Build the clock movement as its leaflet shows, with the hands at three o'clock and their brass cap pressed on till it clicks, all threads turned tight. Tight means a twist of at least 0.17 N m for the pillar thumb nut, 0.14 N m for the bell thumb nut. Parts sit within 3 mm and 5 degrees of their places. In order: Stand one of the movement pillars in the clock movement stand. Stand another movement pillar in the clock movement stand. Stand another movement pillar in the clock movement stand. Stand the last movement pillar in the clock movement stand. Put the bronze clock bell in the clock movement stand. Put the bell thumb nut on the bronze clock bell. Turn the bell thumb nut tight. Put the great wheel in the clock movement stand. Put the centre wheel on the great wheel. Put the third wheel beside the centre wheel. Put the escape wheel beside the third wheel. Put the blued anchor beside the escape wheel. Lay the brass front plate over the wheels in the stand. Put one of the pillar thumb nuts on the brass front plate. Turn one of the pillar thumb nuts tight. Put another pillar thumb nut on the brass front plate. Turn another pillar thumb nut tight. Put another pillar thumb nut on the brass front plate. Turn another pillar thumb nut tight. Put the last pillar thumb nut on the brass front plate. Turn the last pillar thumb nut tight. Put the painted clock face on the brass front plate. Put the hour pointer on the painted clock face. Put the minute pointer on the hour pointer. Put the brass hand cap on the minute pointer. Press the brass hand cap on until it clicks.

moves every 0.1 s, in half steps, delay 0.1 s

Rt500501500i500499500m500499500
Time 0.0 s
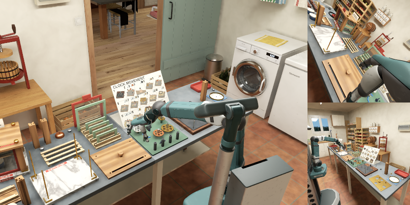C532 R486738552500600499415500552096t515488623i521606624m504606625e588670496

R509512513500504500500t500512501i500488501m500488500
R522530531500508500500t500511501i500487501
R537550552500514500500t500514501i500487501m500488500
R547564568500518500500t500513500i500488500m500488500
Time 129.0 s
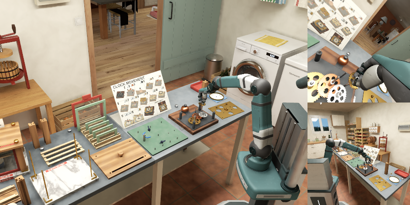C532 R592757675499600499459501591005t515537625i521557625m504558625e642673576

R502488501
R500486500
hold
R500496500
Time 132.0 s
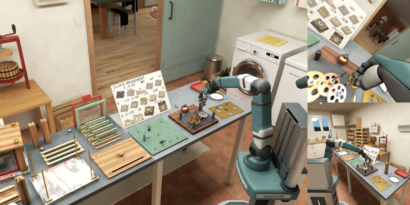C532 R592759675500600499459501591005t514537625i521557625m504558625e642673576

hold
R500526500
R500554500
R500566500
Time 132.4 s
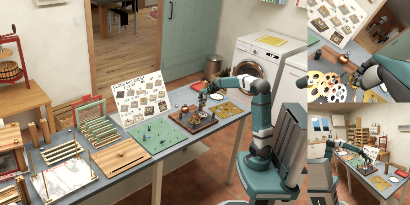C532 R592761675500600499459501591005t514537625i521557625m504558625e642674577

R500556500t500505498i500497499m500498499
R500534500t500502500i500499500m500499500
R500514500t500499500i500501500m500501500
Rt500497500i500504500m500504500
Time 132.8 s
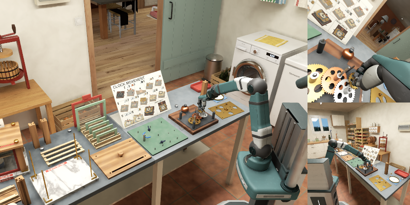C532 R592772675500600499459501591006t514536625i521557625m504558625e640675581

Rt500495500i500506500m500506500
Rt500490500i500510500m500509500
Rt501489499i500506500m500508500
Rt501490499i500505500m500507500
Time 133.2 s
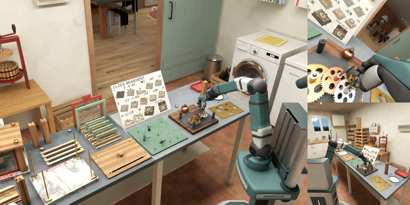C532 R592772675500600499459501591015t514532625i521563625m504563625e640675581

Rt501495499
Rt500500501i500502501
hold
Rt500501501m501501501
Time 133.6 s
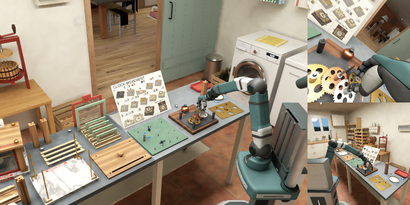C532 R592772675500600499459501591027t515526623i521567625m504569625e640675581

Rm500497500
Rt500501500
Rm500496500
Rm500498500
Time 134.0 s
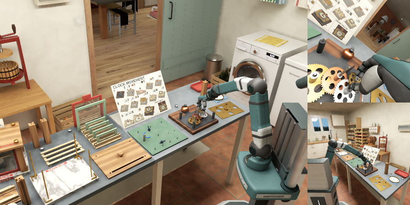C532 R592772675500600499459501591025t515527624i521567625m504567625e640675581

hold
hold
R502474501
R502444501
R500420500i500499500
